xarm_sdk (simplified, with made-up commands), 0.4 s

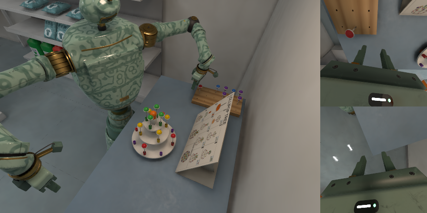R 497 -428 304, 0 2 -100, 92 40 1, 45. L 304 422 152, -13 -7 -99, 32 -95 3, 42. Base. Camera 856 -257 892, -54 39 -74, 58 81 1
right.set_servo_cartesian([497.4, -428.2, 303.9, 179.6, -0.9, 113.4])
right.set_gripper_position(352)
left.set_servo_cartesian([303.6, 421.6, 151.8, 178.5, 8.3, 18.3])
left.set_gripper_position(321)
base.move(0.0, 0.0, 0.0)

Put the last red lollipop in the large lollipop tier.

right.set_servo_cartesian([497.5, -428.1, 303.9, 179.6, -0.9, 113.4])
left.set_servo_cartesian([293.4, 490.7, 149.3, 179.5, 7.7, 3.3])
